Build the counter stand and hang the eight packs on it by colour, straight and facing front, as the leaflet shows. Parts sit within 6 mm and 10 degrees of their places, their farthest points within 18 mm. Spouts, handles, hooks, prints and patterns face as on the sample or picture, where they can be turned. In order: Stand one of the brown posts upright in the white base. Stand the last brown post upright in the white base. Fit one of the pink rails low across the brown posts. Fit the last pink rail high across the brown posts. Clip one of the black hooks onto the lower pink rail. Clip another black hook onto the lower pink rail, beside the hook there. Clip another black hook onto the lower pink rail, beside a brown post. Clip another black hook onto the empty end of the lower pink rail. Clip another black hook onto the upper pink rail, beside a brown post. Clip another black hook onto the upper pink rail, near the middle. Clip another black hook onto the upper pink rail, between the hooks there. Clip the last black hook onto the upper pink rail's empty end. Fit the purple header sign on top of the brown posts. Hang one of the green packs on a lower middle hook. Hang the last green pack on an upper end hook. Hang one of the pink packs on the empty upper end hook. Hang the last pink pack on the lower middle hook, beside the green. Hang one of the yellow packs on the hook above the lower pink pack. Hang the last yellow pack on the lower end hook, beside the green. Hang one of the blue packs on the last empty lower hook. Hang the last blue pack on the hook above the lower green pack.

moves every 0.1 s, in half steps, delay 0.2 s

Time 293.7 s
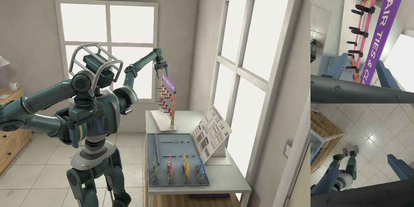C522 R442612424500600500448500415110e375592423 L516632705523597506595476522074e454611655

hold
hold
hold
B496501504
B484502515
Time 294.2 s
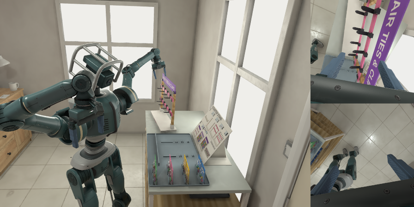C522 R442612424500600500448500415110e375592423 L514632704523597506595477522076e452611655

B468503530
B454504543
B446504551
B445504552
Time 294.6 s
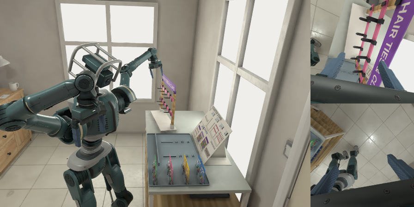C522 R442613430499600500453500412110e375592427 L498632714522597507593477527076e433611664

B451504547
B463504535
B478502521
hold
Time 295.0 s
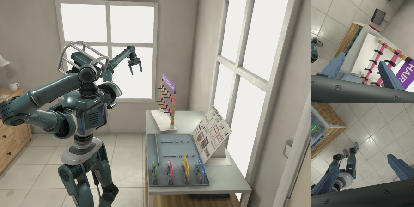C522 R438612449500600500466500406110e374592435 L452632738521597510588476541076e399611678

hold
hold
hold
hold
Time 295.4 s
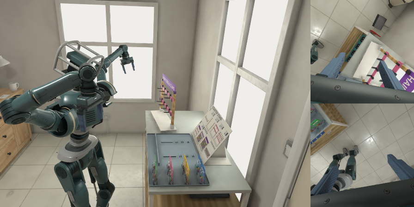C522 R438613450500600500468500405110e374592435 L446632740521597511587477543076e396611678

hold
hold
L504502491500502500500
L505508477501506498500
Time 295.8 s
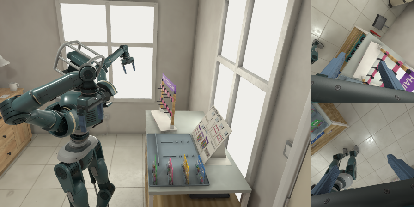C522 R438612451500600500468500405110e374592435 L446632740521597510587477543076e396611678

L510516456502512497500
L514524435505516496500
L519530417506522494500
L523534407505526492500
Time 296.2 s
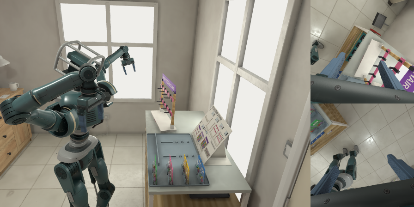C522 R438612451500600500468500405110e374592435 L447635733523597511589475537076e388616677

L524536401505526492500
L524538401507526493500
L524538398507526493500e469560489
L524536398507526493500e478568493
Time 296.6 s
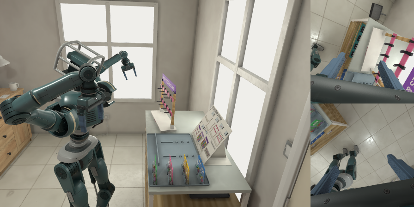C522 R438612451500600500468500405110e374592435 L452642714530595511593468519076e377625673

L525536399507526493500e497574498
L526536402510526492500e499566497
L529534404510528492500
L534532408510528492500e509546501
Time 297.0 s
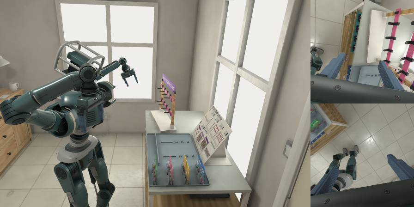C522 R438612451500600500468500405110e374592435 L457650692537592511593463499076e374640672

L547526418511528490500e533544512
L561518432514530490500e542528520
L574512446514530493500e552506530
L583510454514528493500
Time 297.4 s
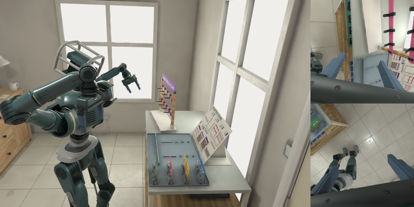C522 R438612451500600500468500405110e374592435 L466656674545589510588458477076e379648674

L590510454513524492500
L592514451513522492500
L589518444512520493500
L582524437509516494500
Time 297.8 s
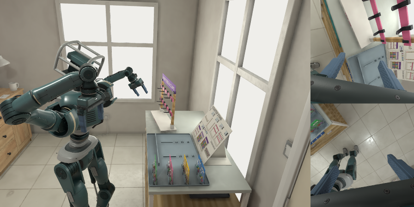C522 R438612451500600500468500405110e374592435 L484659663552585509579457456076e394644681

L573528428509514494500
L568532422509512494500
L563534419508512496500
L559534417505510496500
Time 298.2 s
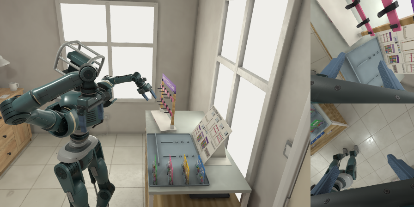C522 R438612451500600500468500405110e374592435 L501664650557582509571458443076e412638685

L555534416506510494500
L547536414508510496500
L533538409507510497500
L520540408507510497500
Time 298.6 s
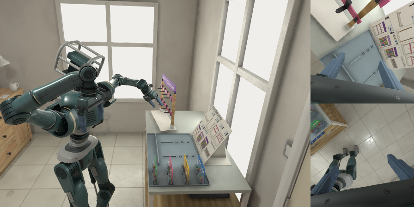C522 R438612451500600500468500405110e374592435 L513672632560579509564458436076e435635683

L505540405508510496500
L497540402506508494500
L493542402505508496500e598510442
L491544401507510497500e598512428
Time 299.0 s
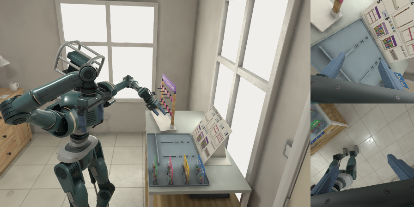C522 R438612451500600500468500405110e374592435 L517680612563577509559461429076e456637675

L490540402508510496500e592518422
L482540404507510497500e583524413
L470536406509512497500e576520409
L460534412511514495500e568516401
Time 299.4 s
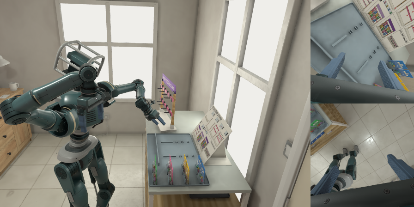C522 R438612451500600500468500405110e374592435 L514689591566575509552463424076e476640658

L449530414513516494500e559524395
L443526419516516494500e551528390
L440522427517518492500
L442518431520520492500
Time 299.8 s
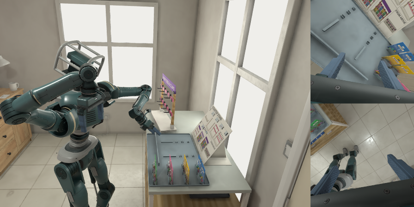C522 R438612451500600500468500405110e374592435 L505696572569571508543468415076e489645636

L451516432523522491500e524506384
L464516431523524491500e516476377
L482518429523522491500e509462381
L496520426523520491500e500458387
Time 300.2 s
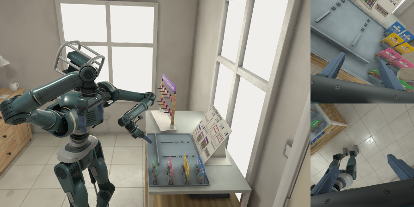C522 R438612451500600500468500405110e374592435 L494700557575565507527479406076e494646611

L506524422522518493500e490456391
L511524426519516493500e484474408
L513522432515512495500e483494431
L513520444512510496500
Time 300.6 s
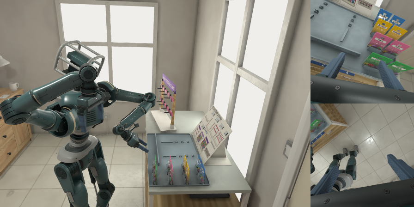C522 R438612451500600500468500405110e374592435 L494704541581559506512494401076e492639588

L508514462507508497500
L504508476504504498500
L502504489
hold
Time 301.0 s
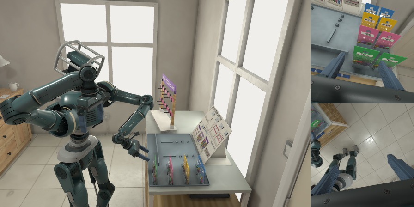C522 R438612451500600500468500405110e374592435 L496708531583556505506501400076e489640580

hold
hold
L503502499
L510506499499502502500
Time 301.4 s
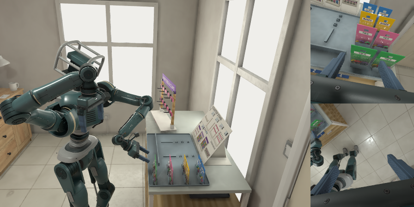C522 R438612451500600500468500405110e374592435 L496708530583555506506501400076e489640579

L519512500
L528516501
L531522504
L532522502
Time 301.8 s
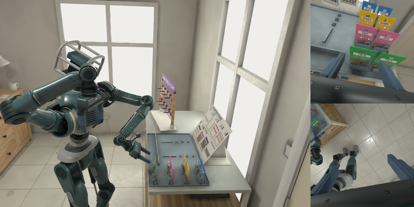C522 R438612451500600500468500405110e374592435 L500711530583556505505501400076e490641581

L526518500
L521514502
L512508500
L506504502
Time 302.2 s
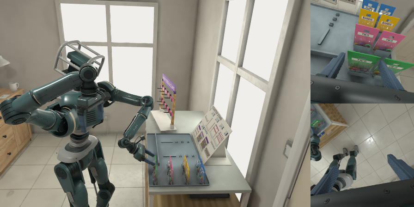C522 R438612451500600500468500405110e374592435 L506715530583556505505501400076e490642583

hold
hold
L500500500500500500496
hold
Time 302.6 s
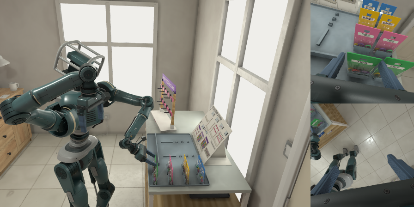C522 R438612451500600500468500405110e374592435 L507715531583556505505501400076e490642583

L500500500500500500496
hold
L500500500500500500496
hold
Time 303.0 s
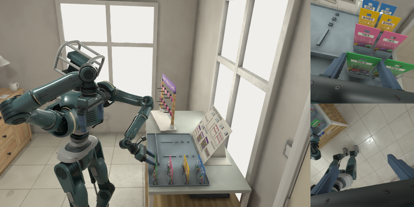C522 R438612451500600500468500405110e374592435 L507715531583556505505501400069e490642583

L500500500500500500496
hold
L500500500500500500506
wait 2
L500492500
L500482500
L500464500
L499450502
L500442514
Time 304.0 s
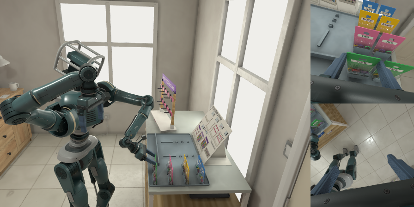C522 R438612451500600500468500405110e374592435 L507711531583556505505501400069e491640584

L501442532
L499452557500498500500e510456547
L498464580500496500500
L498478597
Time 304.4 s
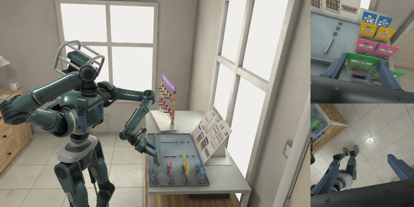C522 R438612451500600500468500405110e374592435 L506700537583556505505501400069e493631591

L502486606502496501500
L507494610
L514500610500496500500
L524508606500496500500
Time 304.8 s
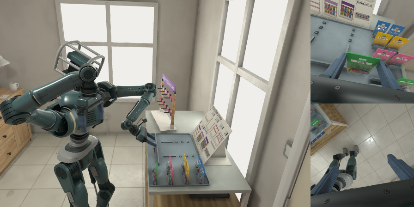C522 R438612451500600500468500405110e374592435 L507696559582557507507501400069e494626611

L532512600500496500500e474510619
L537518601500496500500e459536638
L537520601500496500500e443550642
L533518606500496500500e423550639
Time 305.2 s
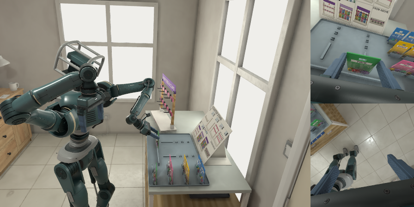C522 R438612451500600500468500405110e374592435 L513699581582557509510501401069e489628637

Re500498500 L528514607e404544631
Re502498501 L519510610500498500500e390538620
L511506610501496498500e383528602
L503502612
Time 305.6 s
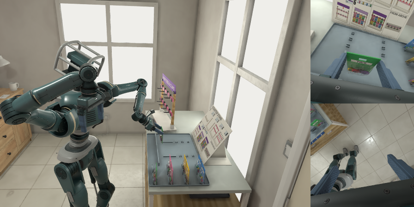C522 R438612451500600500468500405110e374592435 L518702603581558511512501401069e469637665

L496498612
L486496608500498500500
L481492609500496500500
L473490607500496500500e365494531
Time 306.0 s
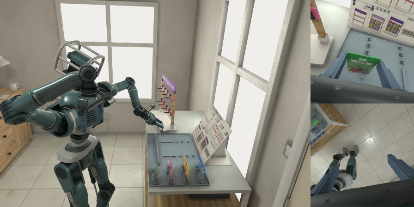C522 R438612451500600500468500405110e373592435 L518702627581557512514501401069e443638681

L467486605500496500500e365492519
L459482602500496500500e369486507
L456480600e377474494
L456480600500496500500e395466486
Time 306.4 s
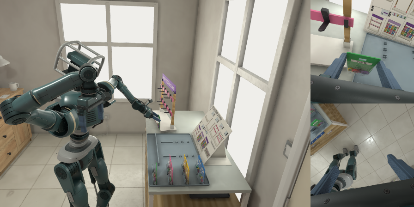C522 R438612451500600500468500405110e374592435 L511699649580558514516501401069e414636685

L457484601e412460481
L466490602500496500500e434466481
L476496606500496500500e458470484
L485504607500496500500e482476491
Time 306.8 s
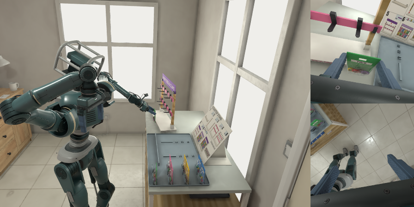C522 R438612451500600500468500405110e374592435 L502696671580558516518501402069e395628682

L491510609500496500500e495484497
L495514609500496500500e506492502
L499516607500496500500e520500506
L508516594e528504509
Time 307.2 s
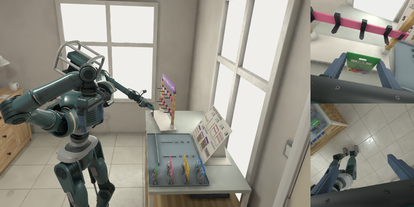C522 R438612451500600500468500405110e373592435 L499697694579558518521501402069e393624681

L518514579502498501500
L531508554502498501500
L537504534
L532502516500498500500
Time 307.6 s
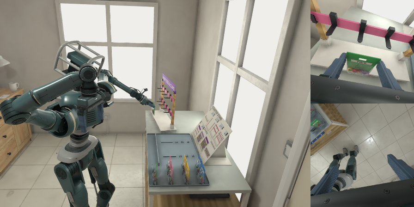C522 R438612451500600500468500405110e374592435 L503700711579558519522502402069e401625683

L522502507
L512500503
hold
hold
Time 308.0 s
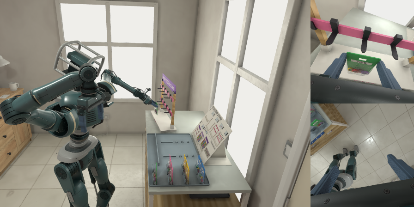C522 R438612451500600500468500405110e374592435 L508701713579558520523502403069e406625684

hold
L503500499
L509500501
L517500504
L521502504
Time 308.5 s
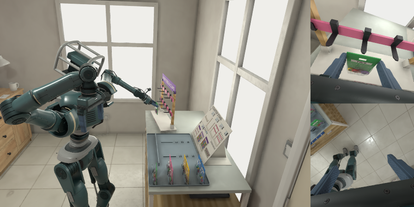C522 R438612451500600500468500405110e374592435 L509700713579558520523502403069e407625684

L523504505
L524504506
L523506505
L521506504
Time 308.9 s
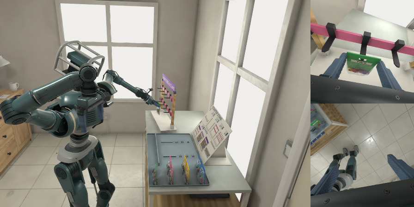C522 R438612451500600500468500405110e374592435 L514701715579558520523502403069e412626685

L517504504
L511502502
hold
L502500501
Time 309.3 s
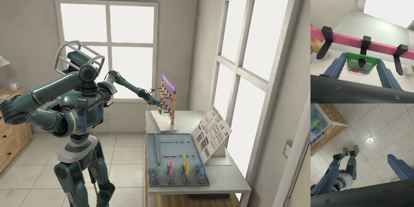C522 R438612451500600500468500405110e374592435 L517702715579558520523502403069e416627685

hold
hold
L500500500500502500510
L500500500500502500504
L497500501
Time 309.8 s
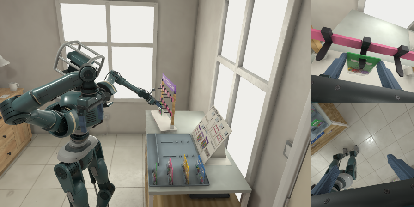C522 R438612451500600500468500405110e374592435 L518702716579558519522502403075e416627685

L494498498
L489494498
L477486495
L463482490500500500505
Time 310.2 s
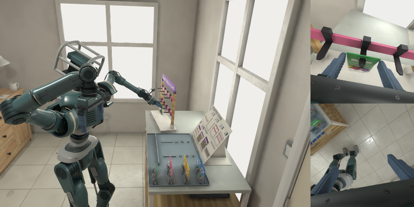C522 R438612451500600500468500405110e374592435 L516702715579558519522502402073e415627685

L453484476
L453490459
L462496434
L472502415500502500500e446512491
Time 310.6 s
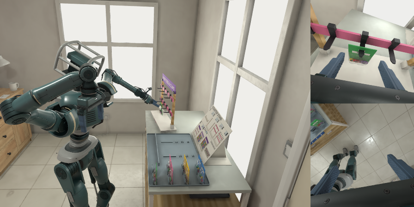C522 R438612451500600500468500405110e374592435 L508698710579558519522502403078e405624683

L485504399e458524494
L492508392500504500500e473528497
L496508390
L498508391498504499500
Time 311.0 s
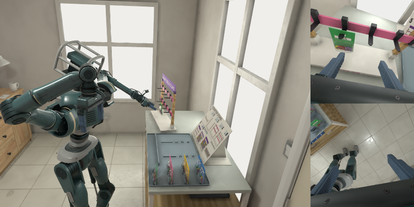C522 R438612451500600500468500405110e373592435 L503699690579558518521502402078e396628682

L501508388
L504512388500504500500e527536510
L511520392e548540510
L518526397500504500500e573536512
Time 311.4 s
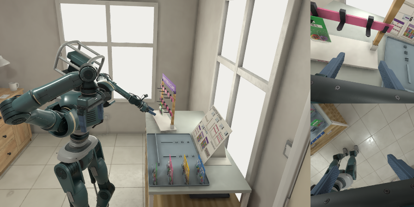C522 R438612451500600500468500405110e374592435 L503701666580558516519502402078e398635683

L524530398e605516514
L528532399499502502500e644496506
L526532398499502502500e664488490
L521530394500504500500e662498472
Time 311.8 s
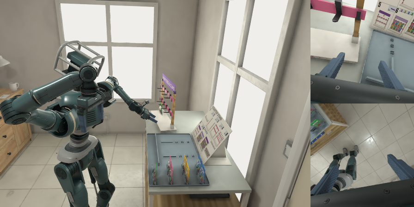C522 R438612451500600500468500405110e374592435 L508707644581557515517502401078e420639685

L514524392e649510455
L508518390500502500500e635524443
L501512388499502502500
L497508388
